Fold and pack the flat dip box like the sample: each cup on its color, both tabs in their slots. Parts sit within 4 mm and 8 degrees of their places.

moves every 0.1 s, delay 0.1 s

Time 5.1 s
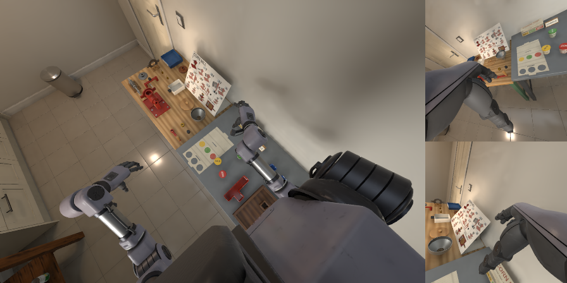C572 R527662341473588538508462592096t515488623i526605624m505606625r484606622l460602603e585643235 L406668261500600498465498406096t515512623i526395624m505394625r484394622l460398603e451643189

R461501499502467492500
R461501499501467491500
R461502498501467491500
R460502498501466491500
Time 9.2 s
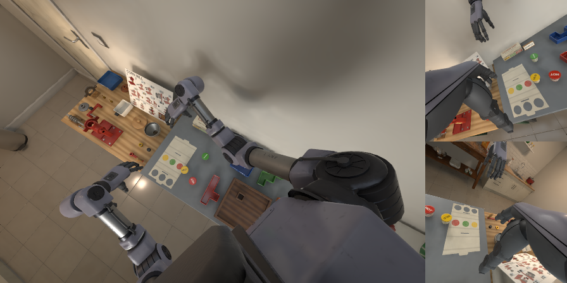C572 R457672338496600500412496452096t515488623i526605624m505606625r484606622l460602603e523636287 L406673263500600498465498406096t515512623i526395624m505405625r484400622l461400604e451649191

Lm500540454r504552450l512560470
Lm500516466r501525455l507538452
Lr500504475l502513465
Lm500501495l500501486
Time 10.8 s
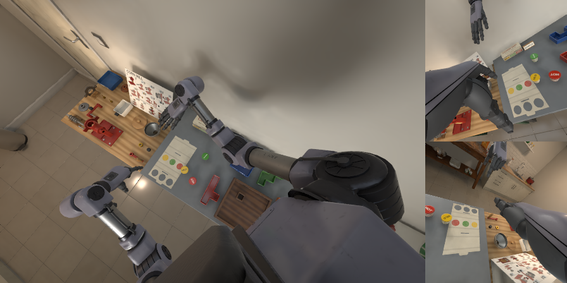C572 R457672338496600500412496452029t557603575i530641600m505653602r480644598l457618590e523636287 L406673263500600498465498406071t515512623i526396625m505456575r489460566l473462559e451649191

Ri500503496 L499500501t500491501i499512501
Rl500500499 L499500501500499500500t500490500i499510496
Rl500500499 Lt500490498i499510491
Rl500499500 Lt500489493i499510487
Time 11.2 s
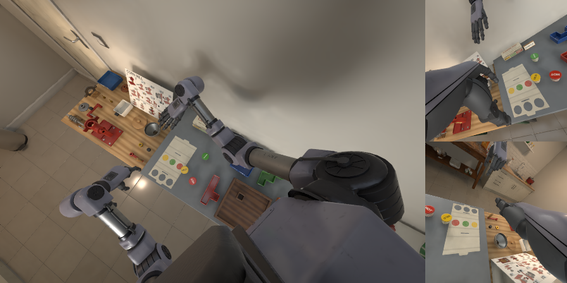C572 R457672338496600500412496452029t556604574i530641600m505653602r480644598l456619589e523636287 L406673263500600498466498406051t515501624i524413623m505456575r489460566l473462559e451649191

Rl499504495 Lt500489489i499509488
Lt500490486i499509493
Rl499504495 Lt500491491i500504498
R500501500 Lt500492496i500504500
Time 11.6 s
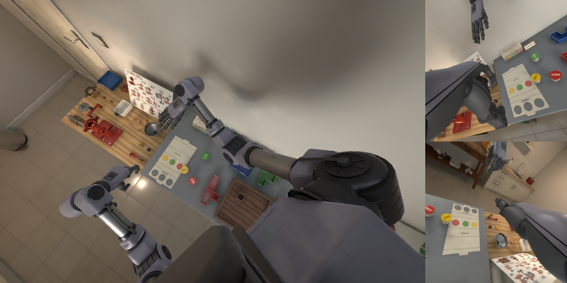C572 R457672338496600500412496452029t556604574i530641600m505653602r480644598l456620588e523636287 L406673263500600498466498406030t515486611i523426610m505456575r489460566l473462559e451649191

R500504500e500504500 L500503501t500496499i500503500e500504500
R500508500e500508500 L500508500t500496499e500508500
R500513500e500513500 L500513500t500497499i500502499m500500499e500513500
R500516500e500517500 L500516500t500500499i500501500e500517500
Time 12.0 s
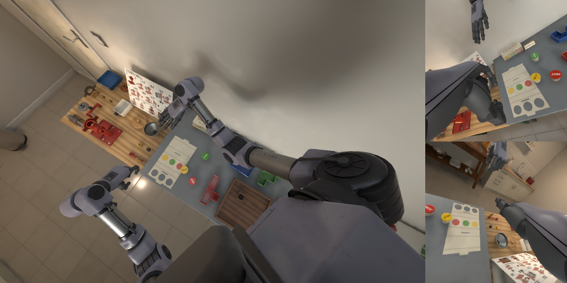C572 R461672336496600500412496452029t556604574i530641599m505653602r480644598l456620588e527635285 L410673262500600498465498406022t515479608i523429610m505456575r489460566l473462559e454648189

R500521500e500521500 L500521500t500501500i500501500e500521500
R500525500e501523500 L500525500t500500501i500499500e501523499
R500528500e501523499 L500528500e502523499
R500525500e501523500 L500525500t500499500e501523499
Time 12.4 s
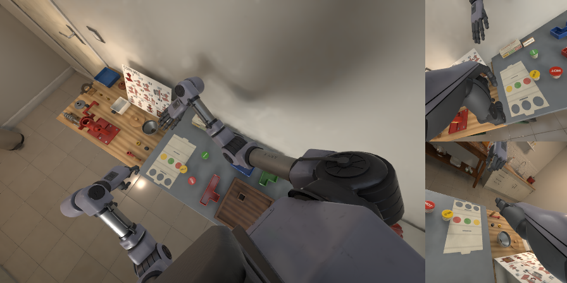C572 R454674336496600499412496452029t556604574i530641599m505653602r480644598l456620588e521636285 L404675261500600498466498406021t515479609i523429609m505456574r489460566l473462559e449648189

R501524500e501523500 L500524500e501523499
R500522500e500522500 L500522500e500522499
R500522500e500522500 L500522500e501522500
R500522500e500522500 L500522500e500522500
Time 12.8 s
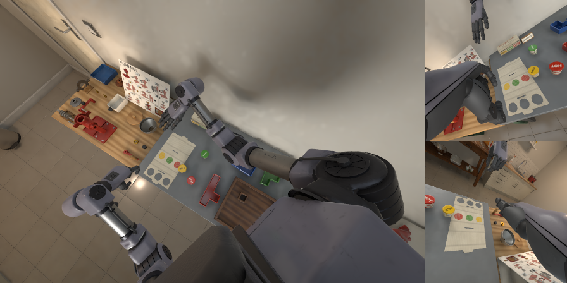C572 R458674335496600500412496453029t556604574i530642599m505653602r480644598l456620588e524635284 L407675261500600498465498406021t516478608i523429609m505456574r489460566l473462559e452648188

R500521500e500522500 L500521500e500522500
R500522500e500522500 L500521500e500522499
R500521500e500522500 L500521500e500522499
R500522500e500522500 L500523500e500522499
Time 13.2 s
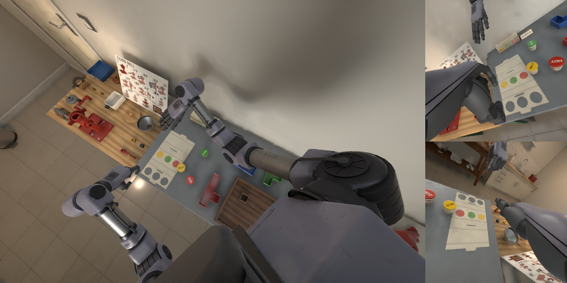C572 R460675332496600500412496452029t556604574i530642599m505653602r480644598l456620588e526636282 L409676258500600498466498406021t516478608i523429609m505456574r489460566l473462559e454649185

R500521500e500522500 L500521500e500522500
R500523500e500522500 L500522500e500522500
R500522500e500522500 L500522500e500522500
R500521500e500522500 L500521500e500522500
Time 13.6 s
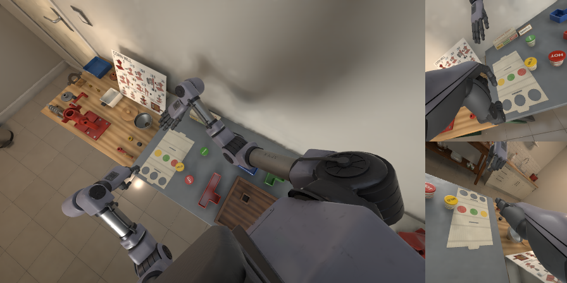C572 R455676338496600500412496452029t556604574i530642599m505653602r480644598l456620588e521637288 L403677264500600498465498406021t516478608i523429609m505456574r489460566l473462559e448650191

R500521500e500523500 L500521500e500523500
R500522500e500523500 L500522500e500523500
R500523500e500523500 L500523500e500523499
R500523500e500523500 L500524500e501523499
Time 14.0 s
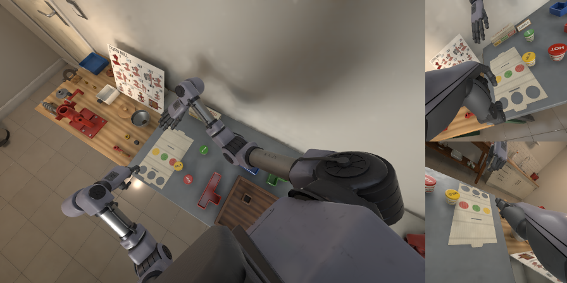C572 R454675337496600500413496452029t556604574i530642599m505653602r480644598l456620588e520636287 L403676262500600498466498406021t516478608i523429609m505456574r489460566l473462559e449648190

R500523500i500503496e500523500 L500523500e500523500
R500522500l500499501e500523500 L500522500e500523500
R500523500l500502497e500523500 L500522500e500523500
R500523500e500523500 L500523500e500523500
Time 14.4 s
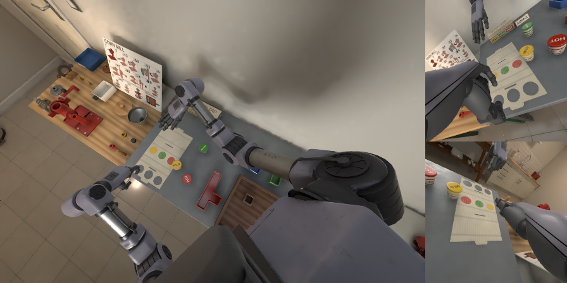C572 R458672336496600500413496451029t556604574i530642599m505653602r480644598l456619589e524634286 L407673262500600498466498406021t516478608i523429609m505456574r489460566l473462559e453646189

R500523500i500502497e500523500 L500523500e500523499
R500520500i500502498e500522500 L500521500e500522500
R500519500i500502497e500522500 L500519500e499522500
R500514500e499520500 L500514500e499520500
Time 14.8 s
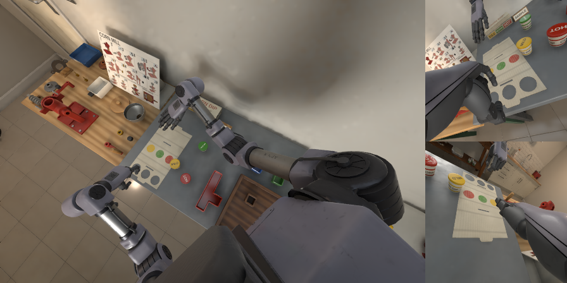C572 R456672335496600500412496452029t556604574i530642598m505653602r480644598l456620588e522634284 L405674261500600498465498406021t516478608i523429609m505456574r489460566l473462559e450647188

R500510500i500502497e499514500 L500510500e499514500
R499506500
hold
R500501500
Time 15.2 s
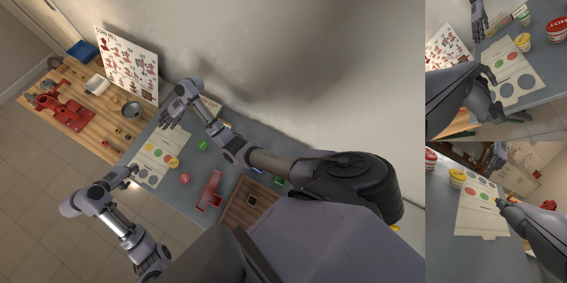C572 R459670334496600500412496452029t556604574i530642599m505653602r480644598l456620588e525634284 L408671260500600498465498406021t516478608i523429609m505456574r489460566l473462559e453647188

L500502500
hold
L500501500
L500507500
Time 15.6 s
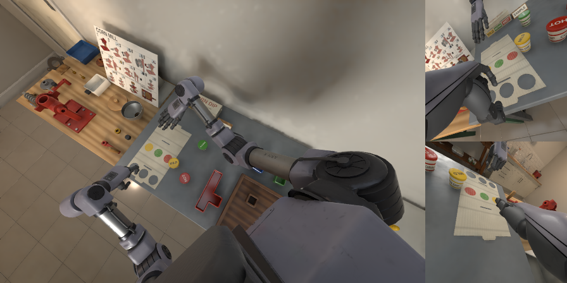C572 R459671334496600500412496452029t556604574i530642599m505653602r480644598l456620588e525635284 L408672260500600498465498406021t515478608i523429609m505456574r489460566l473462559e453647188

L501519499
L501527498
L501526499
L500520500
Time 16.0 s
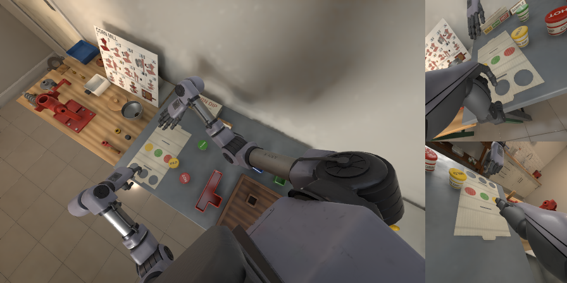C572 R460671334496600500412496452029t556604574i530642599m505653602r480644598l456620588e525635284 L408679260500600498465498406021t515478608i523429609m505456574r489460566l473462559e454648187

L500516500
Rl500499501 L500513500
Rl500502497 L500511500
Ri500502497 L500508500
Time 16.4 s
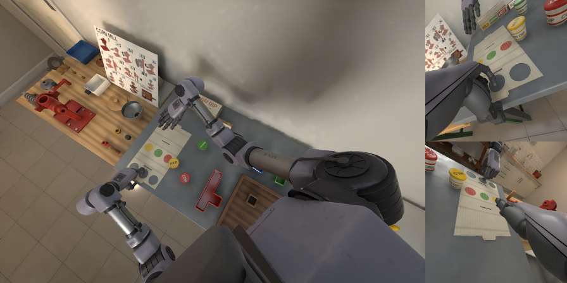C572 R453672335496600500413496451029t556604574i530642599m505653602r480644598l456619589e520636285 L403687260500600498466498406021t515478608i523429609m505456574r489460566l473462559e452649187

Ri500503496 L500506500
L500505499i500500501
hold
Ri500502498
Li500499502
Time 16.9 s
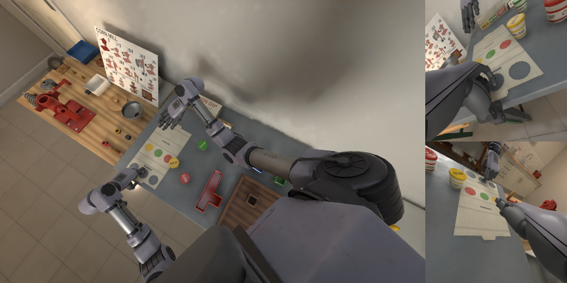C572 R453672335496600500413496451029t556604574i530642598m505653602r480644598l456620588e520636285 L403688260500600499466499406021t516479608i523429608m505456574r489460566l473462559e452649187

Ri500502497
Ri500502497 Lt500497501i500502502
Ri500500499 L500502499t500493501i500506502
Ri500499501 L500501499t500490500i499509501
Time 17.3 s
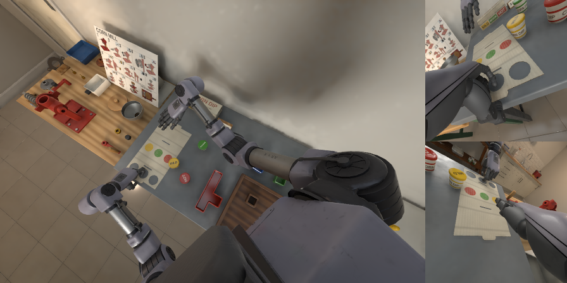C572 R453672335496600500413496451030t556604574i530645595m505653602r480644598l456620588e520636285 L403688260500600499466499406019t516477608i523430609m505456574r489460566l473462559e452649187

Lt500490500i499510501
Li500504500
Lt500503500
Lt500502498i499505497m500500498r500500498l500500498
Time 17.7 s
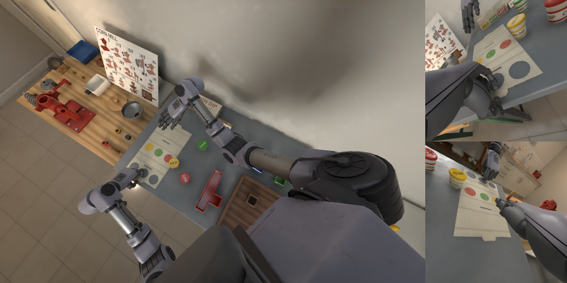C572 R453672335496600500413496451030t556604574i530643597m505653602r480644598l456620588e520636285 L403688260500600498466498406006t516468609i522438610m505456574r489460566l473462559e452649187

Lt501497497i500509496m500500497r500500497
Lt501491496i499512495m500500497r500500497l500500497
Lt501489497m500500497r500500497
Lt501489496i499511495m500500497r500500497l500500498
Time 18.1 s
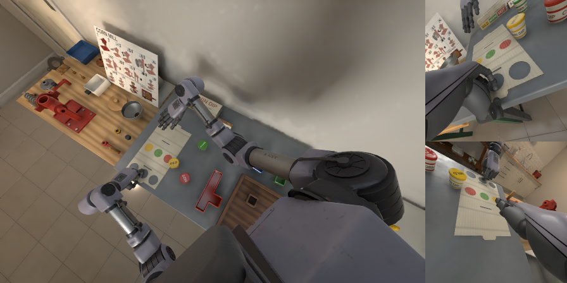C572 R453672335496600500413496451030t556604574i530643597m505653602r480644598l456620588e520636285 L403688260500600498466498406007t515471608i522441609m505456571r489460563l473462557e452649187

Rl500499501 Lt501488496i499511495m500500497r500500497l500500498
Rl500502497 Lm500500497r500500497l500500498
hold
L500501499m500500497r500499497l500499498
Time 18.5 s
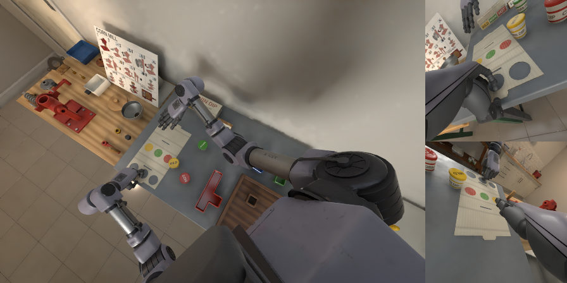C572 R453672335496600500413496451030t556604574i530643597m505653602r480644598l456619589e520636285 L403688260500600498466498406007t515471608i522441609m505456567r489460559l473462554e452649187

L500500498
L497499502500502500500t501490495m500500497l500499498
L492499509500504500500t501490496m500499498r500499499
R495503497499500502500 L486499518500507500500t501491496i499509495l500499499
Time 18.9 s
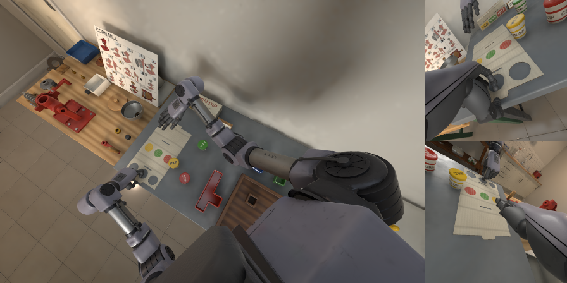C572 R460671334496600500412496452030t556604574i530643597m505653602r480644598l456620588e525635284 L408686261500600498464498407007t515471609i522442610m505456564r488459557l473461552e456648187

R486509490497500506500 L481499525500510500500r500499499
R479514483495500509500 L478499529500513501500t501492496l500499499
R477516481494500510500 L477499530500513501500i499508496
R477515482495500510500 L478499530500512500500
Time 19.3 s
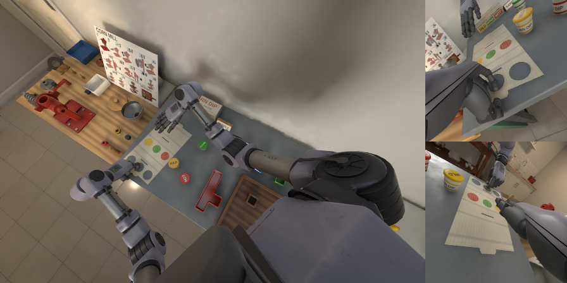C572 R447676330487599495414486452030t556604574i530643597m505653602r480644598l456620588e520636283 L395687270499600498451498413008t515471609i522442610m505455563r488458556l472460551e443644199

R477516482495500510500 L479499531501512500500t502492497
R476516482495500510500 L481499529501511500500i500507496
R477516481494500510500 L485499524500509501500
R482512485496500508500 L491499515500506501500
